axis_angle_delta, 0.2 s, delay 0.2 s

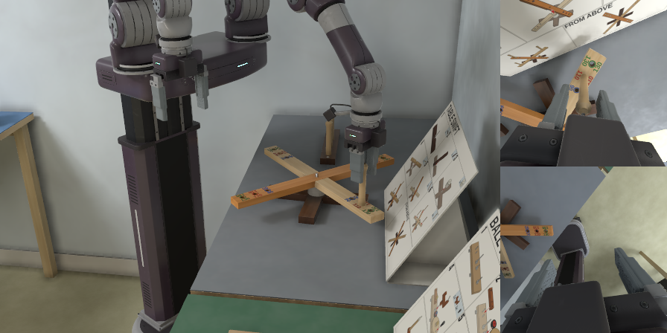R 291 -253 336, 0 0 -100, -10 -99 0, 94. L 555 52 151, 1 0 -100, 1 -100 0, 44. Base. Camera 1244 -1006 739, -65 64 -41, 72 70 -4

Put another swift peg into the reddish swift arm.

right position: 0.0 0.0 0.0
left position: 0.0 0.0 2.7; rotation: -0.65 -0.75 -0.13 0.1
base: 0.0 0.0 0.0
